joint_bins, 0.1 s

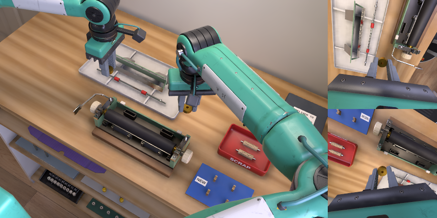R joints 107 43 -107 103 -79 82 -157, 581 -205 132, 0 0 -100, -57 82 0, 23. L joints 91 23 -86 96 92 -94 168, 578 40 132, 0 0 -100, -100 -9 0, 23. Torso joints 566. Base. Camera 101 -382 812, 52 27 -81, 51 -86 5

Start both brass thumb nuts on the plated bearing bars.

132 134 124 137 129 126 130 0 142 125 112 133 139 141 135 0 128 128 128 128
